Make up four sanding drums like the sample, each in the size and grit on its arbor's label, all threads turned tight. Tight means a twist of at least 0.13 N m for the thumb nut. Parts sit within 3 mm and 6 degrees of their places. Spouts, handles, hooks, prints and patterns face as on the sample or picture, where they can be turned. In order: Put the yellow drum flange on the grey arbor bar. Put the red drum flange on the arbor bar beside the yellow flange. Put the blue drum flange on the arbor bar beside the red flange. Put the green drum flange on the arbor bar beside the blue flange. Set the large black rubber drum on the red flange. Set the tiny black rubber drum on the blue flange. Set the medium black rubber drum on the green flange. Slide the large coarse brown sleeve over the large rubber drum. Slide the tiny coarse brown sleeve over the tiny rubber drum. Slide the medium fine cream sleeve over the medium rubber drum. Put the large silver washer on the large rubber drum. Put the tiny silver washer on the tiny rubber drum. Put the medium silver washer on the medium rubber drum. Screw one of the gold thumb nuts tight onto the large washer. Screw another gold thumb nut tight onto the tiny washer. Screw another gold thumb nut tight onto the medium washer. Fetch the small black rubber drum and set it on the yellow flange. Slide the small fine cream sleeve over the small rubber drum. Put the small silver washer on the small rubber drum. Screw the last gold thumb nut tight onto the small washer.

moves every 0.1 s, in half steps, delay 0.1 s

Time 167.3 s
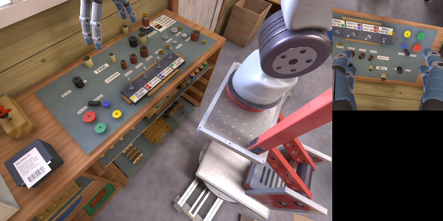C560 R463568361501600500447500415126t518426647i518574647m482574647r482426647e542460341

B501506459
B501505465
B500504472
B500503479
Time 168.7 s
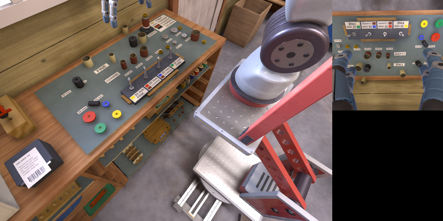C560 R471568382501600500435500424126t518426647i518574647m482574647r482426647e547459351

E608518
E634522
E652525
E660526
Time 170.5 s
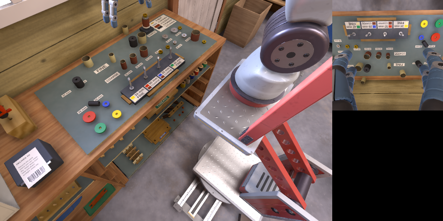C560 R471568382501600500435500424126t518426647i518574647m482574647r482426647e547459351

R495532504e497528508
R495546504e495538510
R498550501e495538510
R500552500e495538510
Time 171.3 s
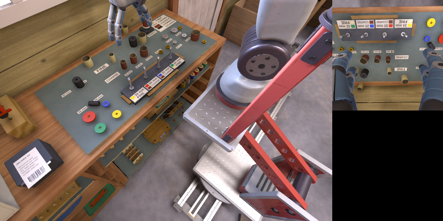C560 R470585383501600500435500424126t518426647i518574647m482574647r482426647e545473354

R503542497e502538506
R503540497e504538505
R503530497e508538503
R503518497e508526501
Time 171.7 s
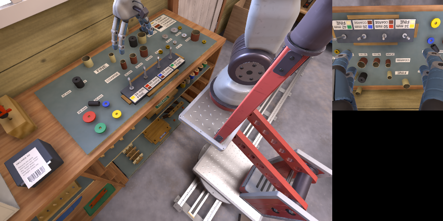C560 R471594382501600500435500424126t518426647i518574647m482574647r482426647e546481355

R503504497
hold
hold
hold
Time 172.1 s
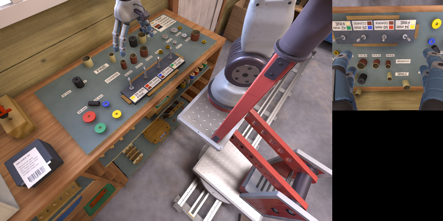C560 R471595382501600500435500424126t518426647i518574647m482574647r482426647e547484355

R499502498
R495510488t500504500i500496500m500496500r500504500
R489518475t500507500i500493500m500493500r500507500
R481528459t500510500i500490500m500490500r500510500
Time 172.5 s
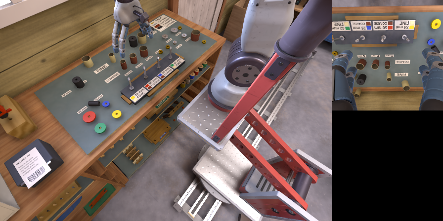C560 R470596380501600500435500424126t518428647i518571647m482571647r482429647e547484355

R475538445t500510500i500490500m500490500r500510500
R469546432t500509500i500490500m500490500r500510500
R468552425t500507500i500489500m500489500r500511500
R467554421t500505500i500489500m500489500r500511500
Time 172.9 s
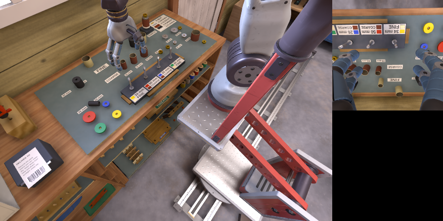C560 R465605368501600500435501424102t518441647i518559647m482559647r482441647e540485354

R464554420498502501500t500505500i500489500m500489500r500511500
R464554421t500506500i500489500m500489500r500511500
R465554422t500507500i500489500m500489500r500511500
R466556424t500508500i500489500m500489500r500511500
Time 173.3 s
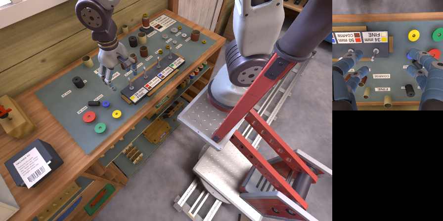C560 R457616351501600500434501425082t518448647i518545647m482545647r482455647e528489350

R468558425t500509500i500489500m500489500r500511500
R471558432t500509500i500488500m500488500r500512500
R475554443t500509500i500488500m500488500r500512500
R482548460t500509500i500494500m500494500r500505500
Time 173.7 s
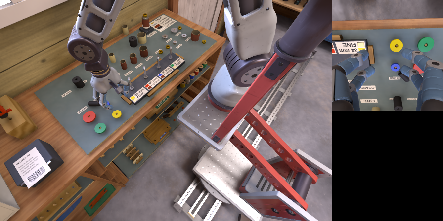C560 R451628336501600500434501425058t518459647i518532647m482532647r482468647e515495344

R488538474t500510500i500495500m500495500r500505500
R494524487t500510500i500497500m500497500r500503500
R498514494t500506500
R500506500t500506500
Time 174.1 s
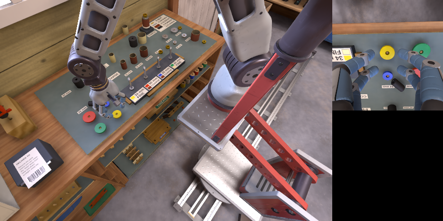C560 R448635331501600500434500425040t518471647i518526647m482526647r482474647e508500340

Rt500504498i500494498m500494498r500506498
Rt500503500i500499500m500499500r500501500
Rt500501500
R498502501
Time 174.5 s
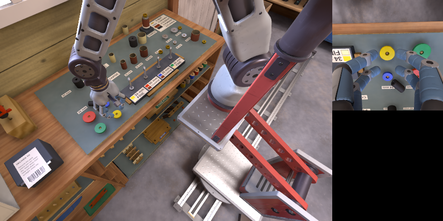C560 R448636331500600500434500425032t518475646i518523646m482523646r482477646e507500340

R498512501500502500500
R501524502i500501500m500501500r500499500
R501534502
R501538502
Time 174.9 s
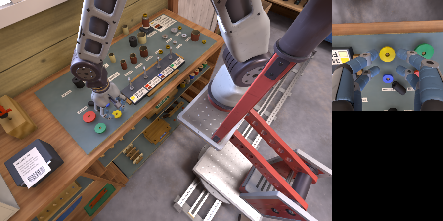C560 R448639331500600500433500425033t518475647i518524647m482524647r482476647e506501340

R500536500
R500530500
R499520498
R500512500
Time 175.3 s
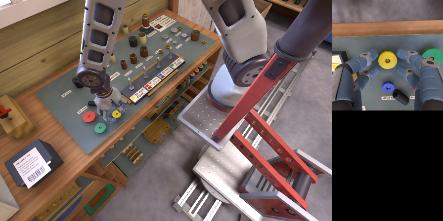C560 R448646332501600500433500425034t518475647i518525647m482525647r482475647e501505339

hold
hold
hold
Rt500504500i500496500m500496500r500504500
Rt500507500i500492500m500492500r500508500
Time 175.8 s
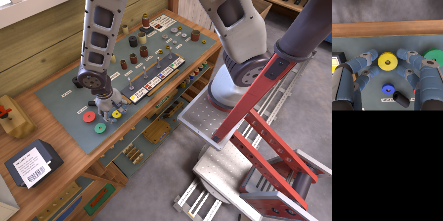C560 R448647332500600500433500425033t518475647i518525647m482525647r482475647e500506339

Rt500510500i500489500m500489500r500511500
Rt500505500i500494500m500494500r500506500
Rt500501499i500498499m500498499r500502499
Rt500505497i500490496m500490496r500509496
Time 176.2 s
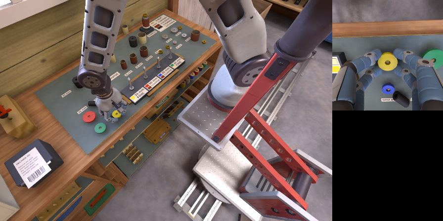C560 R448647332500600500433500425021t519482647i518518648m482518648r482482648e500506339

Rt500511496i500483493m500483493r500517493
Rt500514494i500479491m500479491r500521491
R500496500i500482492m500482492r500518492
R500488500t499513495m500483493
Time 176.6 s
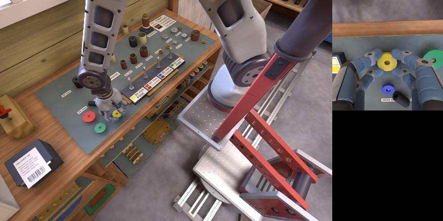C560 R448647332500600500433500425014t520484646i518514645m482514646r482486645e500506339

R500478500
R500468500t498512496r500516494
R502458506
R506450516
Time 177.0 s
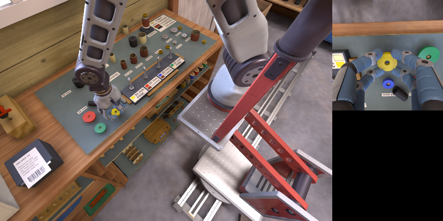C560 R448642332500600500433500425013t520485646i518514645m482514645r482486645e503504339

R514446538
R525442563
R532444581
R534448586
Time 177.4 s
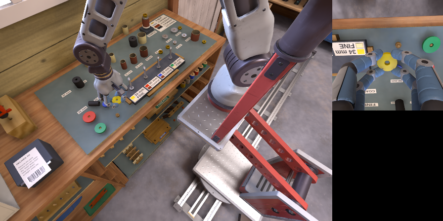C560 R452630341500600500433500425013t520485646i518514645m482514646r482486646e512497344

R531458586
R530466582
R527482569
R520498551
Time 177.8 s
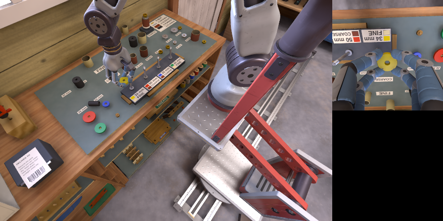C560 R459622359500600499433499425013t520485646i518514645m482514646r482486646e523491352

R512510532
R506512516
R501508504
R500504500t499512495i501484494m501484494r501517493
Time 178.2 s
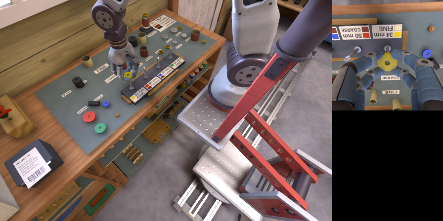C560 R461623365500600499433500425013t519485646i518514645m482514645r482486646e524491355

Ri501484494m501484494r501517493
Ri501484494m501484494r501517493
Ri501483493m501484493r501516493
R499502498i501483493m501484493r501516493
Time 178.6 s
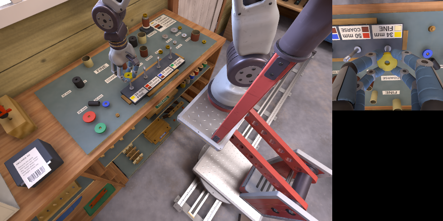C560 R461624365500600500433500425013t520485646i518514646m482514646r482486646e524491355

R499508498i501483493m501484493r501516493
R497510500i501483493m501484493r501516493
R500510500i501483493m501484493r501516493
R500508500i502483493m502484493r502516493
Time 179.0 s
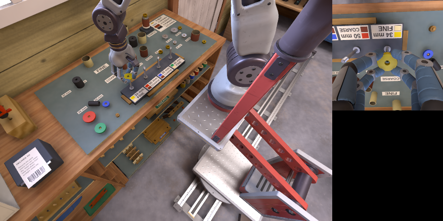C560 R461625365500600500433500425013t520486646i518514646m482513646r482486646e523491355

R500508500i502483493m502484493r502516493
R500508500t498512494i502483493m502484493r502516493
R500508500i502483493m502484493r502516493
R500508500i502483493m502484493r502516493
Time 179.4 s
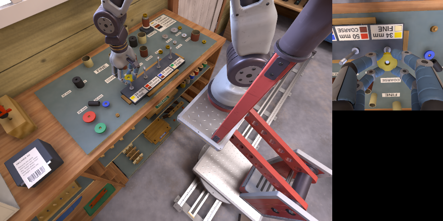C560 R461627365500600500433500425013t519486646i518514646m482514646r482486646e521492356

Ri502483493m502484493r502516493
Ri502483493m502484493r502516493
Ri502483493m502483493r502516493
Rt499511495i502483493m502483493r502516493
